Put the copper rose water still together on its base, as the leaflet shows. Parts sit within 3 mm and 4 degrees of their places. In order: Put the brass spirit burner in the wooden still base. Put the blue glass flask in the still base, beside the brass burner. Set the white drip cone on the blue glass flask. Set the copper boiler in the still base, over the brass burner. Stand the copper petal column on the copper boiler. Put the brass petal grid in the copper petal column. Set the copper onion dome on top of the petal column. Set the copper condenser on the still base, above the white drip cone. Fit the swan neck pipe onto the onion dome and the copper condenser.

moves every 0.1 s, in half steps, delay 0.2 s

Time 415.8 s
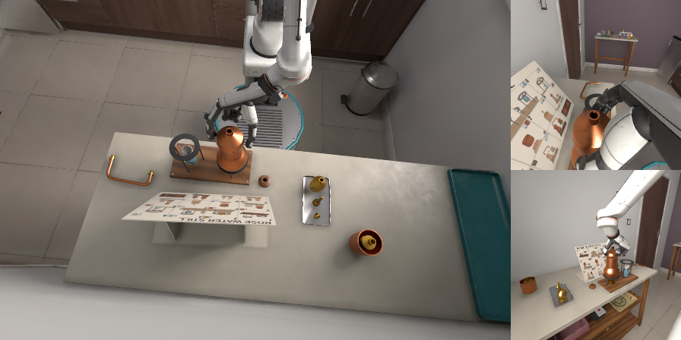C569 R489675339486586450403499526100t521505677i534627678m509627678r486557593l469555585e525566451

hold
R500478515
R505456528
R514438536499500502500
R524432533501498504500
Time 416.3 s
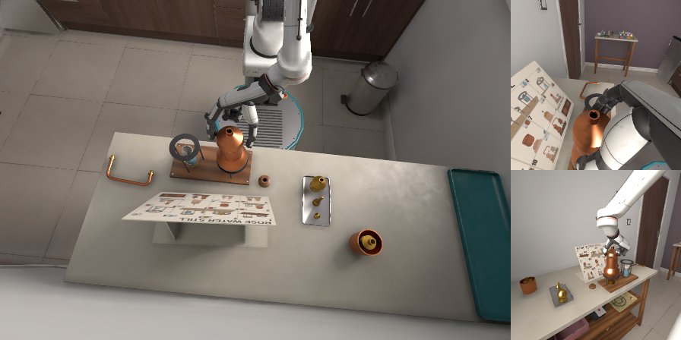C569 R490671341486586450403499526100t521505677i534627678m509627678r486557593l469555585e525565457

R550432517503496512500
R577440500504494515500
R593466477506488515500
R597494459506484509500
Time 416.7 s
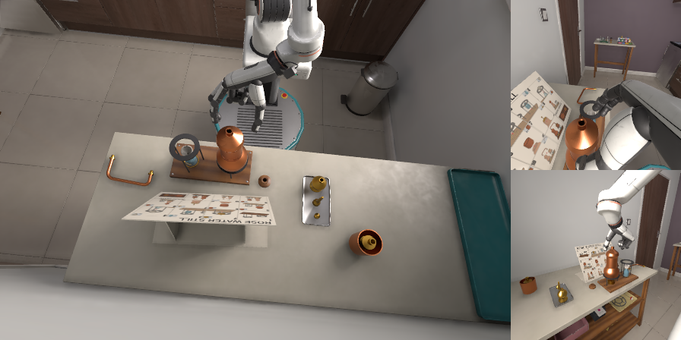C569 R497658346482585451403493524100t521506677i534627678m509627678r486557593l469555585e525564465

R593516448507482502500
R588528443506480498500
R581536441503478497500
R581538439503476495500
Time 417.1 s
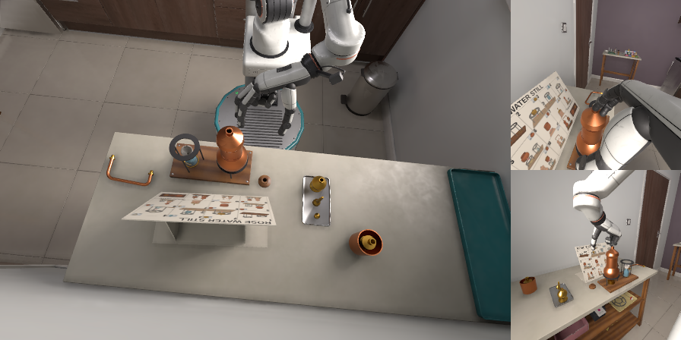C569 R518658337482586453402486513100t521506677i534627678m509627678r486557593l469555585e530566453

R577538442502478493500
R579540441502478493500
R579542439502478493500
R577540440500478494500
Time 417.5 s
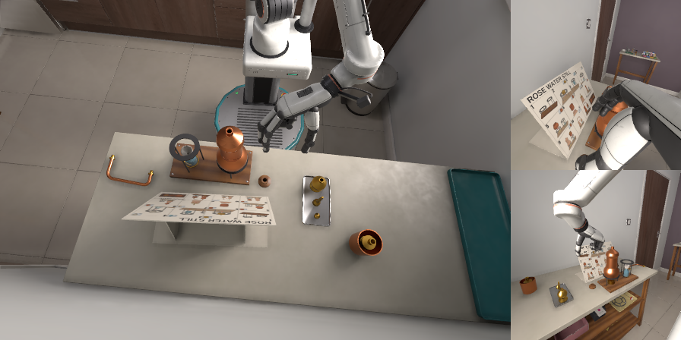C569 R538667322493588454401489495100t521506677i534627678m509627678r486557593l469555585e537569441

R579540439500478494500
R577540440500478494500
R577542440500478494500
R577542440498478494500
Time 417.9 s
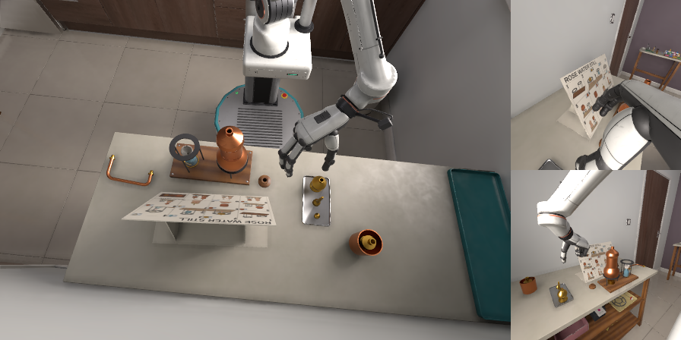C569 R556677308503589455402493480100t521506677i534627678m509627678r486557593l469555585e544576430

R577540440498480494500
R577540440498480494500
R577542440496478495500
R577542440496478495500
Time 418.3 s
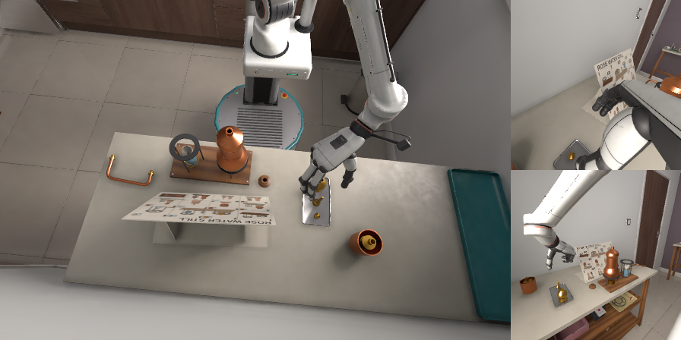C569 R571685297511589456406495468100t521506677i534627678m509627678r486557593l469555585e551584419

R577542442496480495500
R577542440496480495500
R573540443496480493500
R570536446494482493500
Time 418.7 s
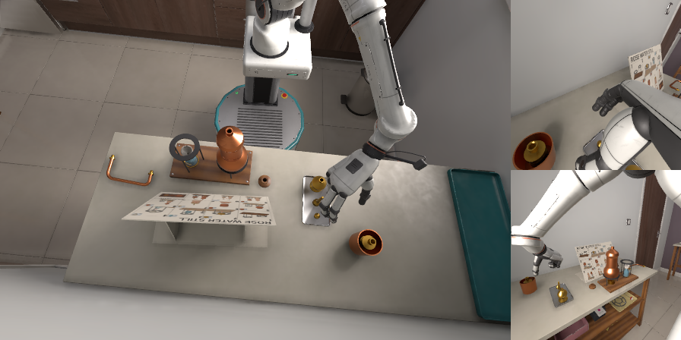C569 R589694283519589458411498454100t521506677i534627678m509627678r486557593l469555585e558596409

R555528458495484495500
R536520474495490495500
R515506488497494497500
hold
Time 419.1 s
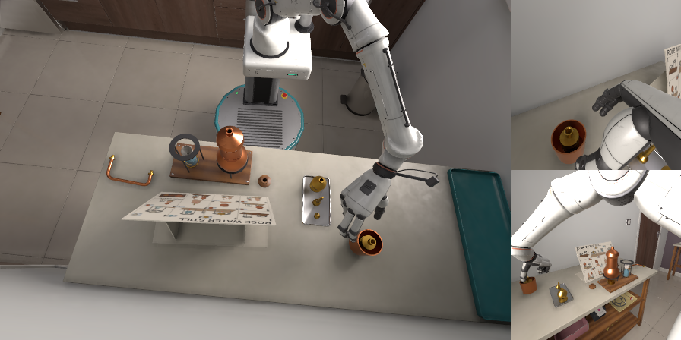C569 R603702273527587459417499444100t521506677i534627678m509627678r486557593l469555585e562607403

hold
R499500502
R500502500
R509518487
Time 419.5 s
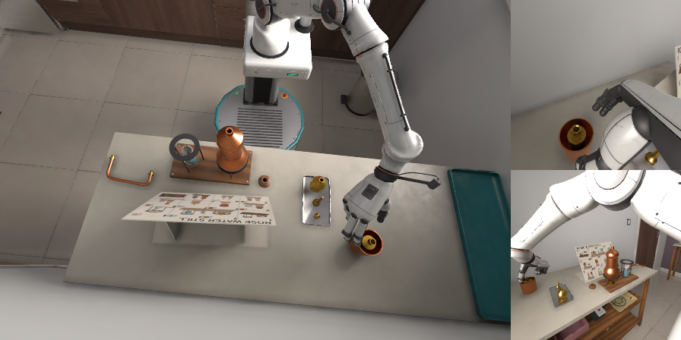C569 R604702272529587459418500442100t521506677i534627678m509627678r486557593l469555585e563607402

R518534474
R522548467
R522548467498500499500t500503500i500497500m500497500
R516542477t500505500i500495500m500495500
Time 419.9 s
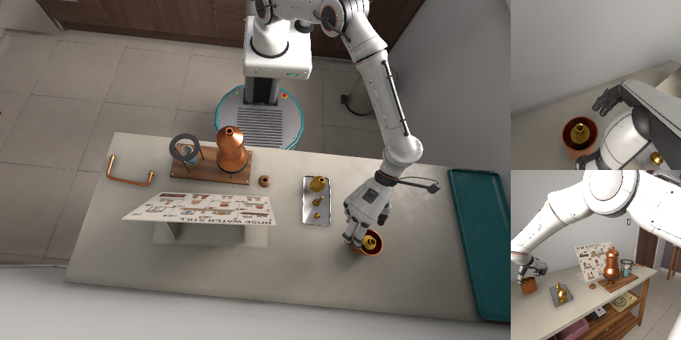C569 R608709266528587459418500442100t521506677i534627678m509627678r486557593l469555585e565617398

R508532490t500505500i500495500m500495500
R501516498t500505500i500495500m500495500
Rt500505500i500495500m500495500
Rt500504500i500495500m500495500
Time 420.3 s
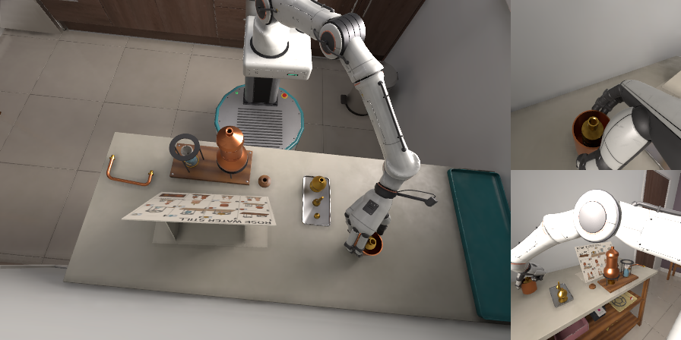C569 R610717263529586459418500442089t522511677i534621678m509621678r486557593l469555585e567626395

Rt500504500i500495500m500500499
Rt499500500i500499500m500499500
Rt500508500i500497500m500495499r500501499l501500499
Rt501517499i499492500m500491499r500500496l501501496
Rt502524498i499489499m500489498r500500496
Rt501522498i499489499m500489498r500500496l501501496
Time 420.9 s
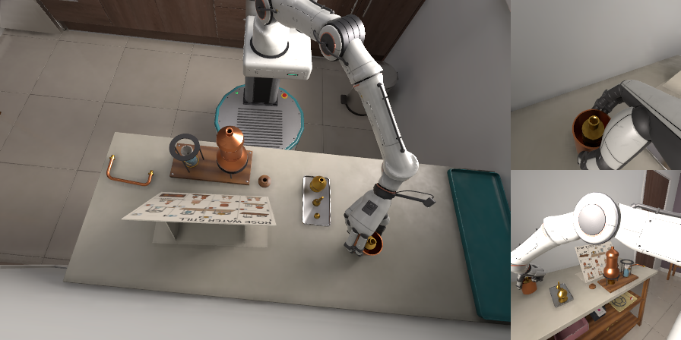C569 R610717263529586459418499442081t521515677i534618678m509618678r486557593l470555584e567626395

Rt501523497i499487499m500487498r500500496l501501496
Rr500501496
R497494503r500501496l500501497
Ri499488499r499501496l500501497
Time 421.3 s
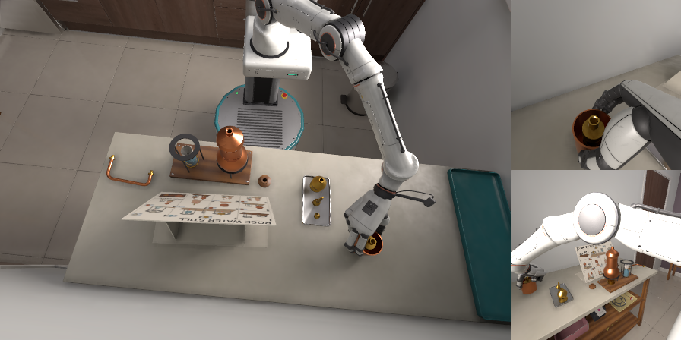C569 R610717263529586459418499442079t521516676i534617678m509617678r486557586l470557578e567626395

hold
Rm500488498r499501497l500501497
hold
R499482502t502524498r500502498l500501498
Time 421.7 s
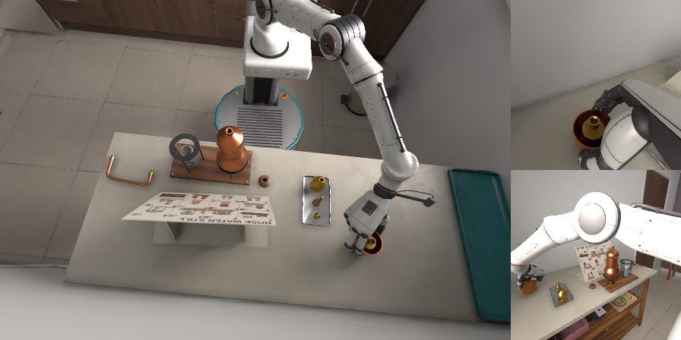C569 R610717263529586459418499442079t521516676i534616678m509617678r486558582l469558575e567626395

R499460502
R489436507500502500500
R471420514500506500500t503524497r500502499
R447422525500510500500
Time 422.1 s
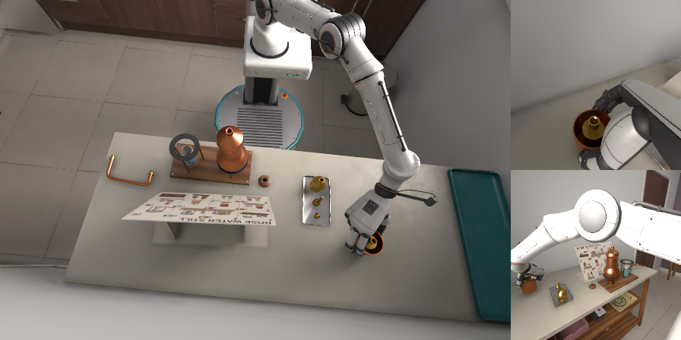C569 R610712263529586458418500442079t521516677i534616678m509617678r486560580l469559572e566622397

R426432533500514500500
R411446539500518500500
R406452542502518499500
R404454545502518501500
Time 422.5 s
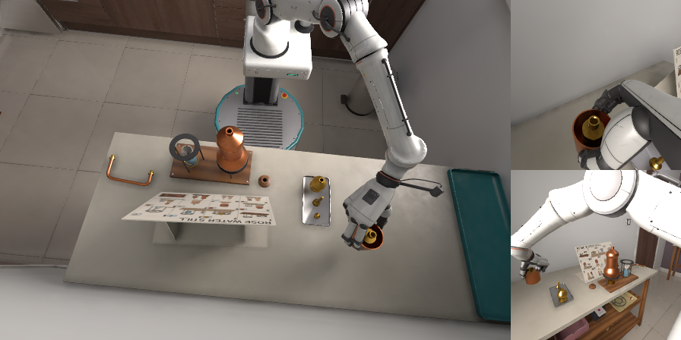C569 R595696269525586455413499451079t521516677i534616678m509617678r486561580l469559572e560605403

R406456542501518502500
R404458543501518502500
R404460545502518499500
R404460545502518499500
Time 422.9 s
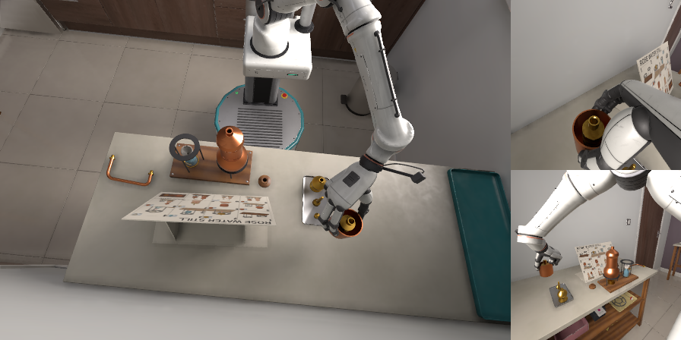C569 R577688277519586452408499461079t521516677i534616678m509617678r486561580l469559572e551591411

R404460543502518501500
R404460543502518501500
R402460543501518502500
R402460543501516502500
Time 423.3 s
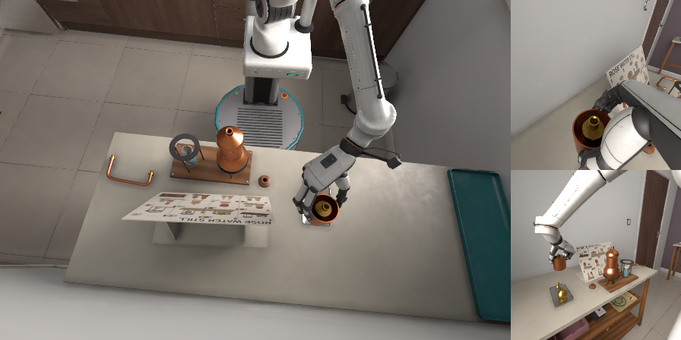C569 R554679287513586451403500475079t521516677i534616678m509617678r486561580l469559572e543582419

R401462541502516501500
R400464538502518501500
R399468534500518500500
R396472528500516500500
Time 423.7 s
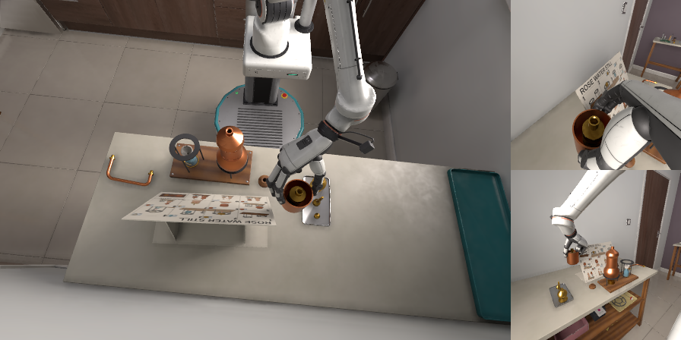C569 R532671296507586450401500487079t521516677i534616678m509617678r486561580l469559572e535575427

R395472526501516502500
R395472525501516502500
R397476524501516502500
R393478525501516502500
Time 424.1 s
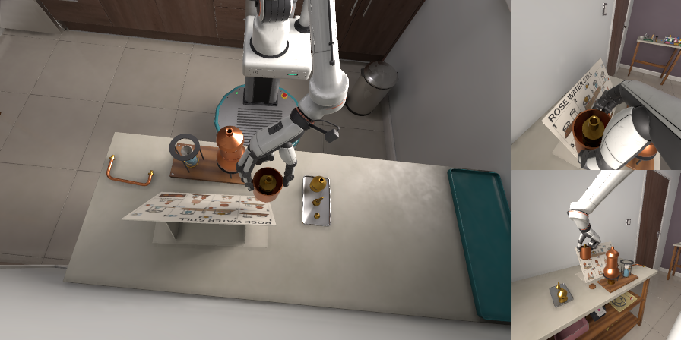C569 R512667301502586449400500497079t521516677i534616678m509617678r486561580l469559572e529572433

R396480528501516502500
R400484536501516502500
R402490543501518502500
R402494552499520502500
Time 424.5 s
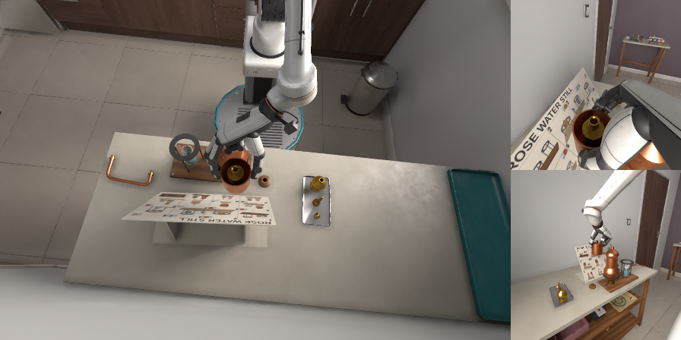C569 R486662308495586450400500509079t521516677i534616678m509617678r486561580l469559572e524570437

R409498560499522502500
R418504570500522500500
R424506577500522500500
R428508580501520502500
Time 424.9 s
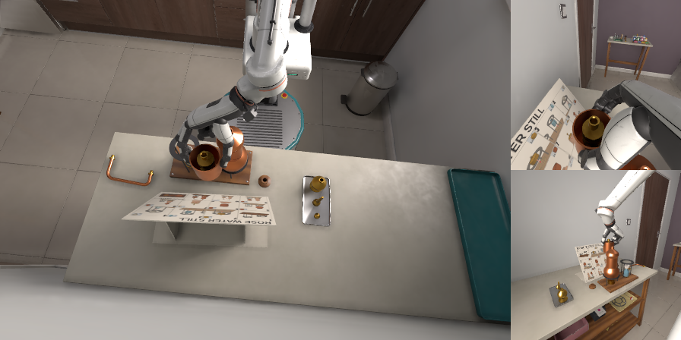C569 R468663318489586450402500522079t521516677i534616678m509617678r486561580l469559572e520568442

R433512582501520502500
R442528576501518502500
R451546563502516501500
R468554542502512501500
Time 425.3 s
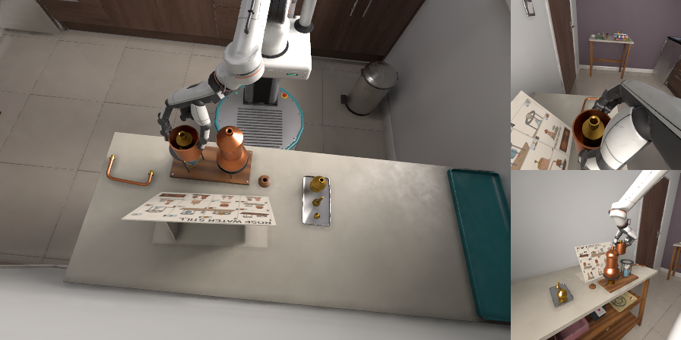C569 R452666335482586452407500536079t521516677i534616678m509617678r486561580l469559572e519567448

R487550520t504524498
R499532504
R502512501
hold
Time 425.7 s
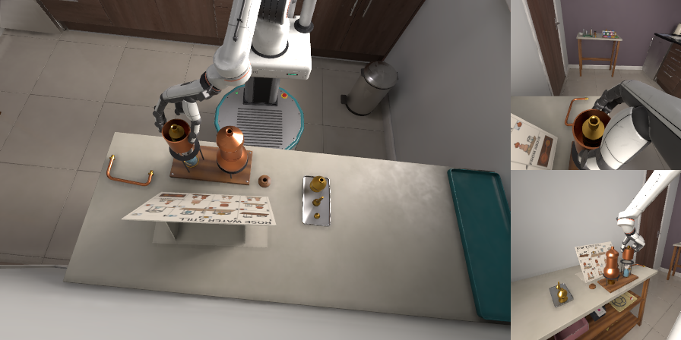C569 R446677343479586454409500542079t522516677i534616678m509617678r486561580l469559572e517568444

hold
Rt501524497
hold
hold
R502496501
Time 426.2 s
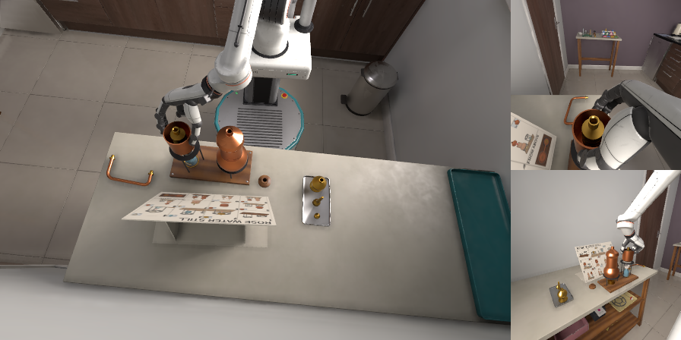C569 R446678343478586454409499542079t522516677i534616678m509617678r486561580l469559572e517568444

hold
hold
hold
R501500502
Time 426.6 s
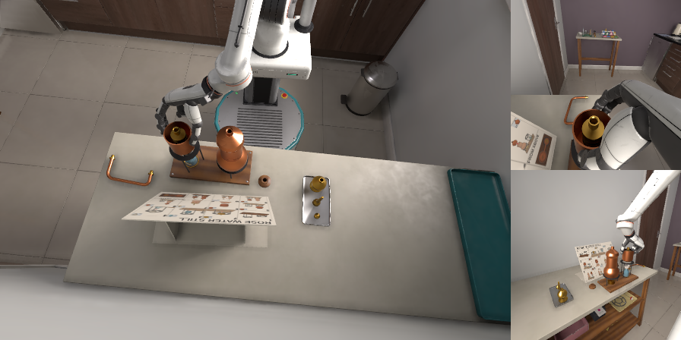C569 R446678342478586454409499542079t522516677i534616678m509617678r486561580l469559572e517568444

R501502502
R501504502502500499500
R501504502
R501506502
R501506502
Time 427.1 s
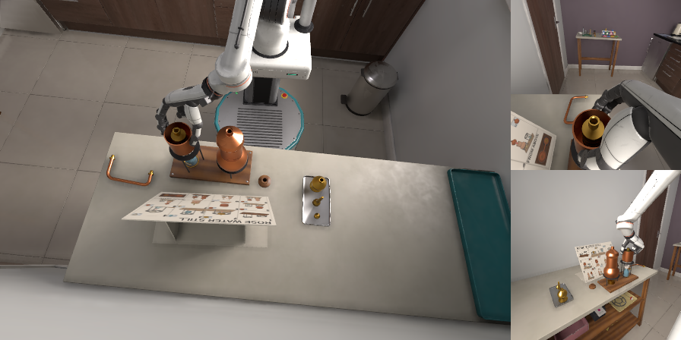C569 R446680342479587455409499542079t522516677i534616678m509617678r486561580l469559572e517568443

R501506502
R501506502
R501506504
R501504502
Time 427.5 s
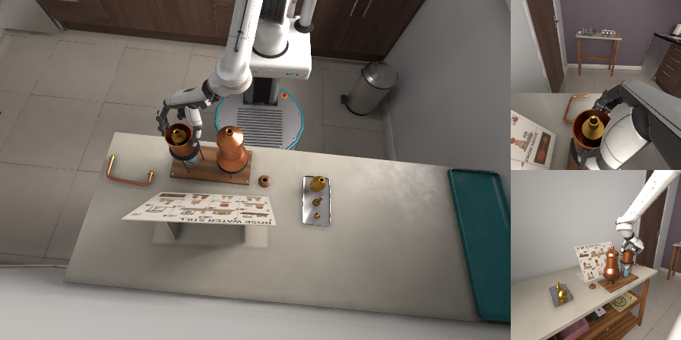C569 R446682342479587455409499542079t522516677i534616678m509617678r486561580l469559572e516569441

R501502502
hold
hold
R501502502t500512499i499494500m500494499
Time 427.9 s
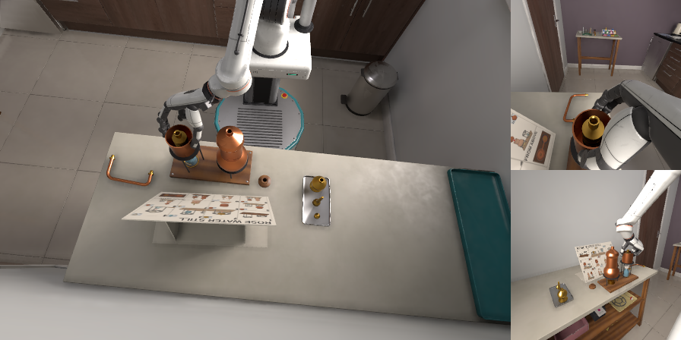C569 R446683342479587455409499542081t522515677i534617678m509617678r486561580l469559572e516569441

Rt499500500i499500500m500499500
Rt500499500i500501500m500501500
Rt500499500i500502500m500502500
Rt500499500i500502500m500502500
Rt500498500i500503500m500503500
Rt500492500i500508500m500508500r500497504l501498504
Rt499493500i500506500m500507500r500496505l500498504
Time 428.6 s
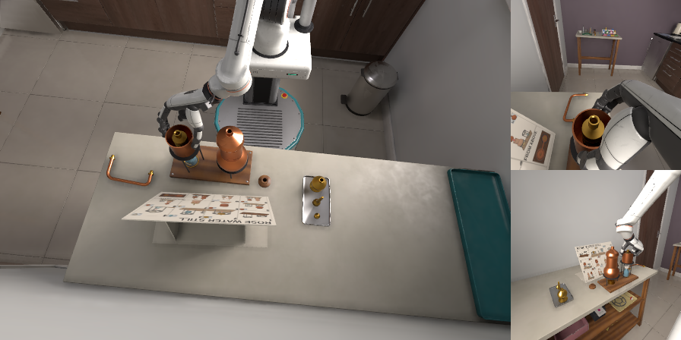C569 R447683342479587455409499542085t522513677i534620678m509620678r486561580l469559572e516569441

Rt499496500m500504500r500498509l501497508
Rr500500506l500499505
R502488506r500500503l500500504
R506474515r500500503l501500502
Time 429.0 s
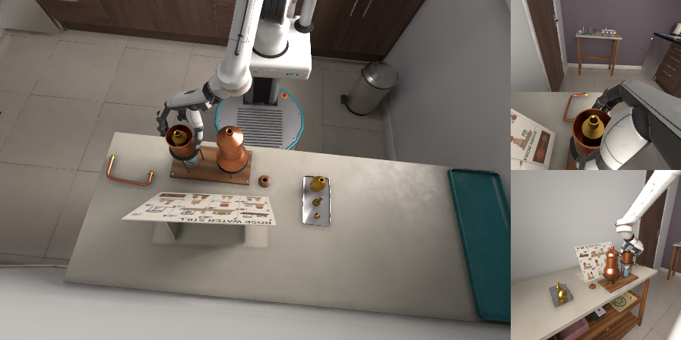C569 R446683342479587455409499542098t522507677i534626678m509626678r486558589l469556580e516569441

R510462520l501500502
R510456522r500500503l501500502
R508448521r500500503l500500502
R507438517r500499502l500499502
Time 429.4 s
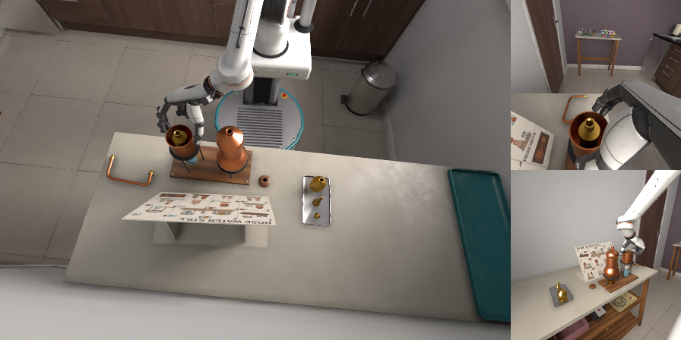C569 R448676346478587455409499542098t521507677i534626678m509626678r486558592l470556583e518567448

R506436513
R505448509
R502468506
hold
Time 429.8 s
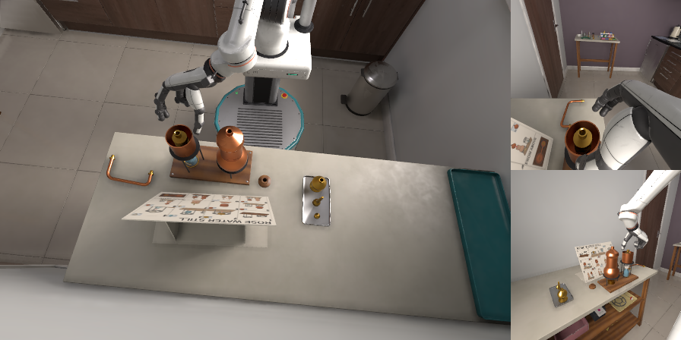C569 R449664349478587455409499542098t521507677i534626678m509626678r486557594l469555585e521565456

hold
R500500500
hold
Ri500502500m500499500
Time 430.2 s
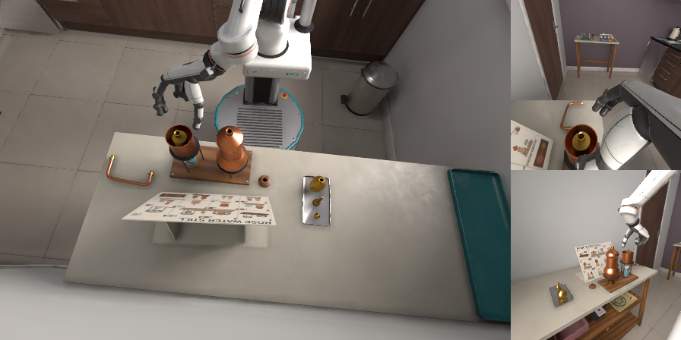C569 R450662349479587455409499542098t521507677i534626678m509626678r486557594l469555585e521565457

Rt500495501i497507501m499481495
Rt500487500i493510501m498452474
Rt500483499i492517499m499445448
Rt500484498i492510499m501461444
Ri495509497m502485464
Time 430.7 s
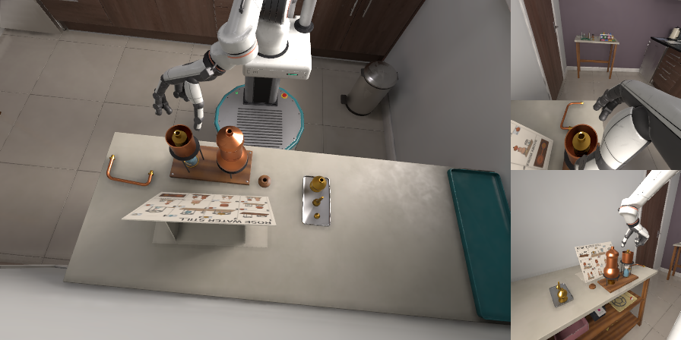C569 R450662349479587455409499542093t521493677i527640679m507576647r486557594l469555585e521565457

Rm501496485
Rm500500492
Rm500501494
hold
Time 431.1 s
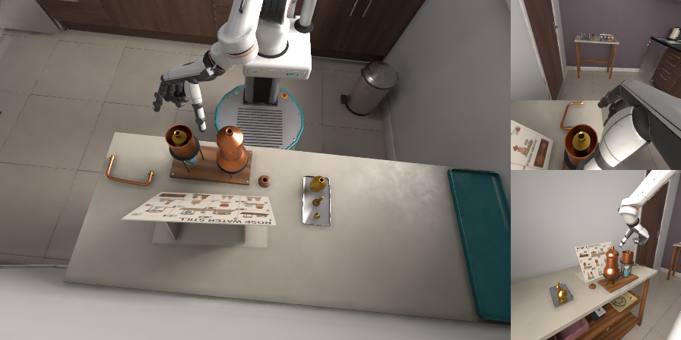C569 R450662349478587455409499542099t521484675i522648676m509561611r486557594l469555585e521565457

hold
hold
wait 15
R476498490499490502500t500510501i499488502
R452496478498478507500t500515501i499482502
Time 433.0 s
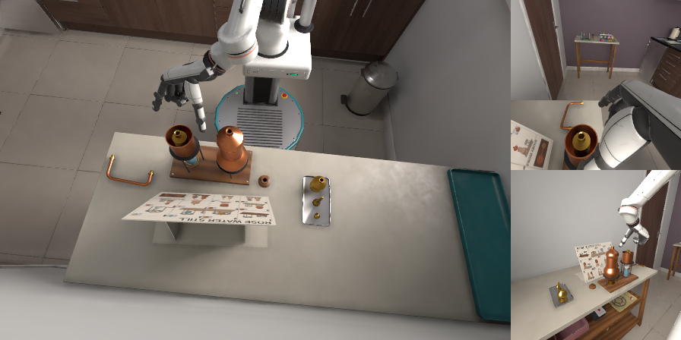C569 R449662348479587455409499541099t521485675i522648676m509562606r486557594l469555585e521565457

R434496470496470509500t500515501i500484501
R426496466494466510500t500513500i500488500
R423498467493464512500t500514500i500488500
R425500469495464512500t500513500i500487500
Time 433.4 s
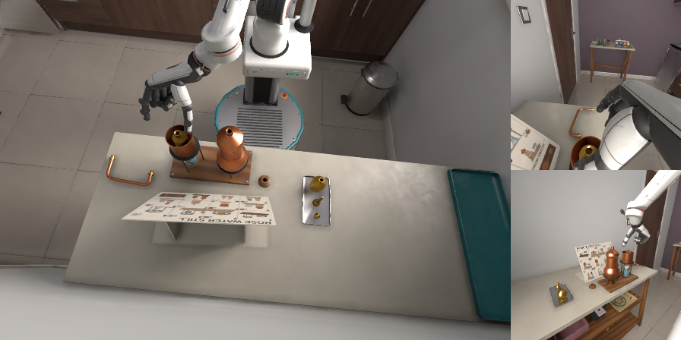C569 R435662341485584449402494519068t521505677i521626678m509562606r486557594l469555585e518565455

R430502471497464511500t500512500i500488497
R435506474499464513500t500510497i500488489
R440512479503466512500t500509492i502488481
R445514482505466511500t501510483i502489483
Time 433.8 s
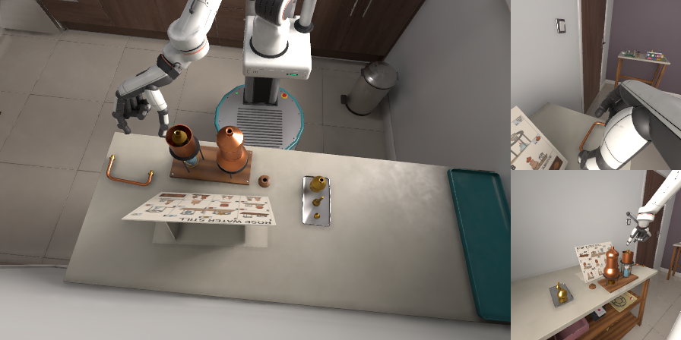C569 R422663335492584446401487494045t522519676i521610673m509562606r486557594l469555585e511567450

R448516485507466511500t501506487i502490491
R450516485507466511500t500503491i501490498
R452514482509466510500t501507494i501495500
R452514484511464509500t502512495i501495500
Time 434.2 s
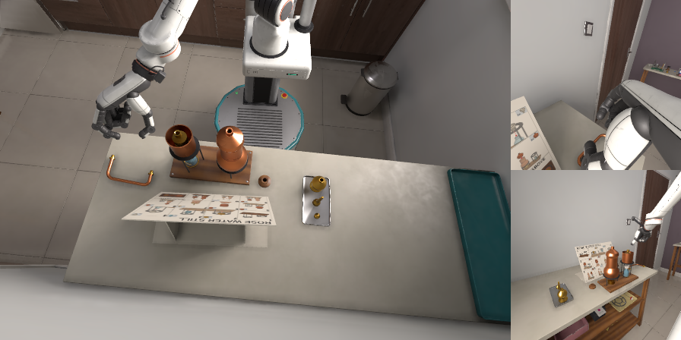C569 R411669331500586450407481467028t523529660i524595657m509562605r486557594l469555585e501571444

R453516486512466507500
R455518485512466507500t501507499
R456520485513466509500t500502500
R458522484513466509500t500501500
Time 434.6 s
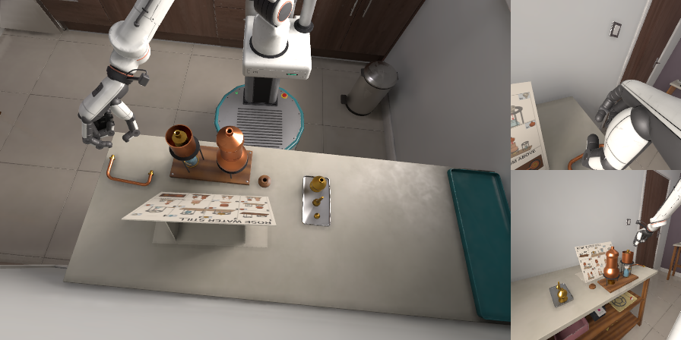C569 R400674328508592461423481439013t524542655i525590657m509562605r486557594l469555585e489577438

R458522484513468509500t500499500
R458522484513468509500t500501499i500496499m500500499r500500499l501500499
R459524486515468508500t500502500i500499500m500500501r499500500l501500500
R459524486515468508500t500503499i500498499m500500499l500500499
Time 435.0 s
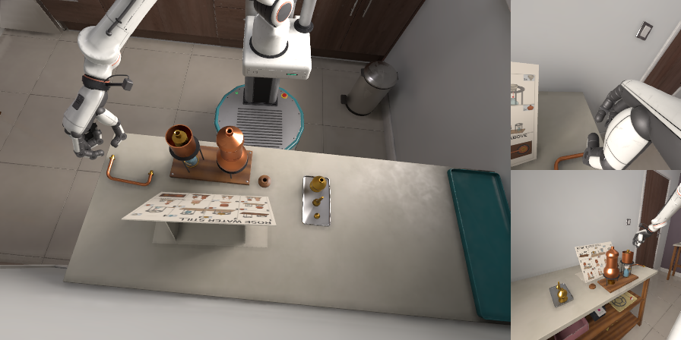C569 R392679325510596473440484422012t524542655i525589657m509562605r486557593l470555585e477587431

R461524486515468510500t500501500i500501500m500500501r500500501l500500501
R463524487516468512500
R463526487514470513500
R463524487514472513500
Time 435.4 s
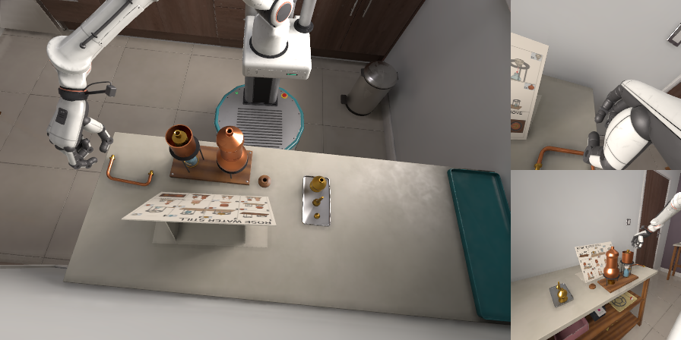C569 R382686323508599490465494407010t524544654i525589656m509562606r486557594l470555585e466603424

R468522490512474513500
R477516492509480512500
R489506497504490507500
hold
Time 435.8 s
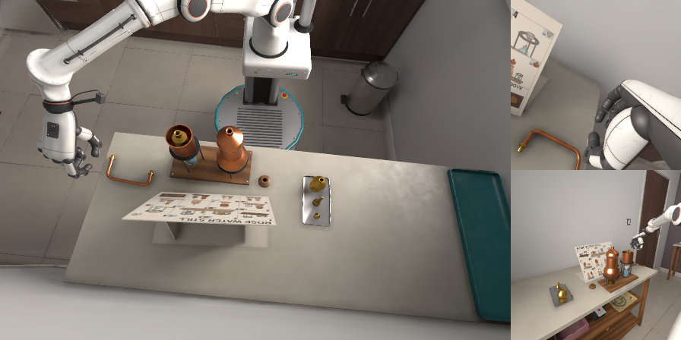C569 R375691321501600500481500402010t524544654i525589656m509562606r486557594l470555585e458622418

hold
hold
R502498501500500500500
R502498501
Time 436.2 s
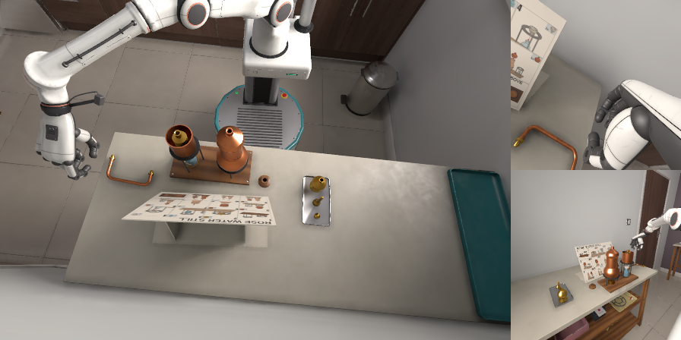C569 R375691321500600500482500402010t524544654i525589656m509562606r486557594l470555585e458623417

R502502501
R502510501e500516500
R502526501e500532500
R502538501e500542500
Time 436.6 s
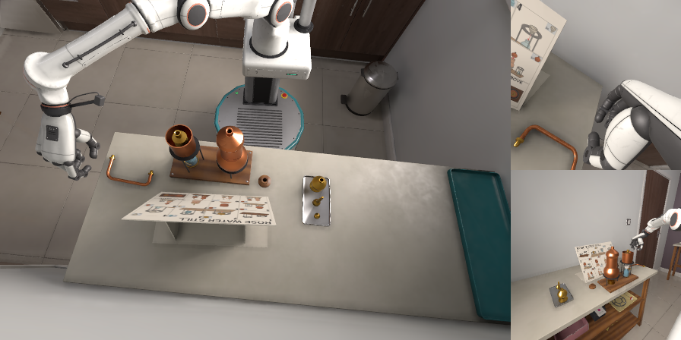C569 R375694321500600500482500402010t524544654i525589656m509562606r486557594l470555585e458624417

R502546501e500544500
R502550501e500544500
R502540501e500542500
R503536503e500540500
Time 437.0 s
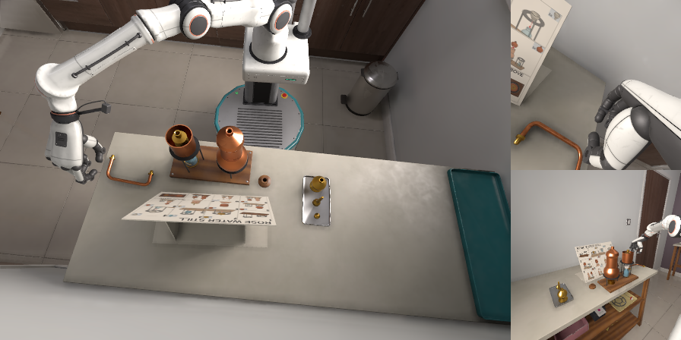C569 R375705321500600500482500402010t524544654i525589656m509562606r486557594l470555585e458634417

R501538504e500542500
R501540502e500544500
R502534501e500542500
R502536501e500542500
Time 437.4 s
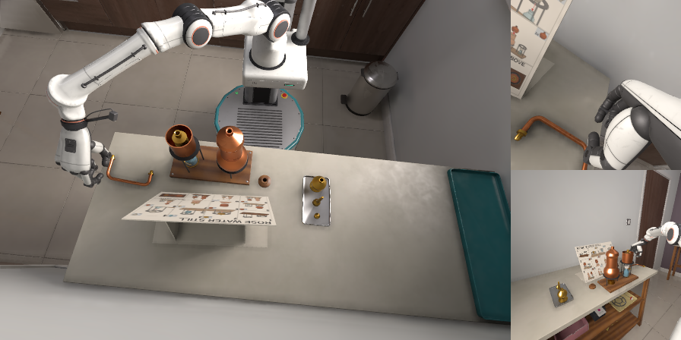C569 R375713321500600500482500402010t524544654i525589656m509562606r486557594l470555585e457643417

R502536501e500542500
R502534501e500542500
R502522501e500538500
Re500522500
